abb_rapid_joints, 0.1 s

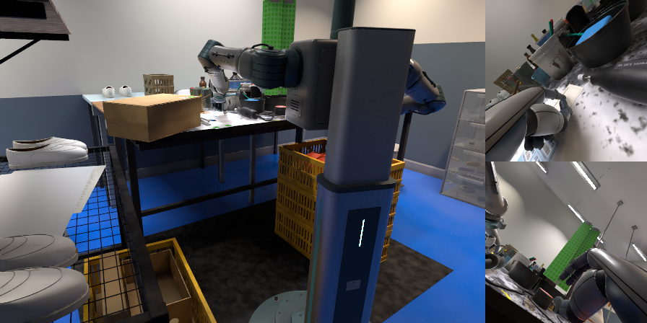R joints 34 67 109 134 -74 68 -91, 518 -113 879, 87 17 -47, 45 10 89, 28, tips 14 26 122, 24 69 123, 6 69 123, -9 31 79, -19 32 70. L joints 102 29 48 57 -73 -26 32, 767 220 795, 14 -1 -99, -98 14 -14, 0, tips 33 -78 95, 30 -112 115, 6 -29 74, -8 -26 69, -19 -28 64. Torso joints 705. Camera -800 504 1083, 92 -23 -32, -24 -97 1
T_ROB_R: MoveAbsJ [33.7,67.3,109.1,134.2,-74.2,67.7,-91.5], vmax, fine, tool0;
T_ROB_R: g_MoveTo 28.1;
T_ROB_R: Set_thumb [14.5,26.2,121.9];
T_ROB_R: Set_index [23.7,69.3,122.6];
T_ROB_R: Set_middle [6.4,69.2,123.0];
T_ROB_R: Set_ring [-9.1,31.2,78.5];
T_ROB_R: Set_little [-18.5,32.1,70.2];
T_ROB_L: MoveAbsJ [101.5,28.6,47.7,57.5,-72.9,-26.3,32.1], vmax, fine, tool0;
T_ROB_L: g_MoveTo 0.0;
T_ROB_L: Set_thumb [32.9,-77.9,94.5];
T_ROB_L: Set_index [29.9,-112.4,115.0];
T_ROB_L: Set_middle [5.6,-28.9,73.9];
T_ROB_L: Set_ring [-8.3,-26.1,68.6];
T_ROB_L: Set_little [-19.2,-28.2,64.1];
Set_torso [705.3];

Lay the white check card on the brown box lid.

T_ROB_R: MoveAbsJ [33.7,67.2,109.1,134.1,-74.1,67.7,-91.6], vmax, fine, tool0;
T_ROB_R: g_MoveTo 28.2;
T_ROB_R: Set_thumb [14.6,25.9,121.9];
T_ROB_R: Set_index [23.7,69.4,122.6];
T_ROB_R: Set_middle [6.4,68.8,123.0];
T_ROB_R: Set_ring [-9.1,31.1,78.1];
T_ROB_R: Set_little [-17.8,32.6,70.3];
T_ROB_L: MoveAbsJ [101.3,29.0,47.8,57.4,-72.4,-26.8,31.4], vmax, fine, tool0;
T_ROB_L: Set_thumb [33.4,-78.5,94.3];
T_ROB_L: Set_index [28.0,-108.1,117.1];
T_ROB_L: Set_middle [5.5,-28.3,73.9];
T_ROB_L: Set_ring [-8.5,-26.0,68.0];
T_ROB_L: Set_little [-18.4,-28.8,65.1];
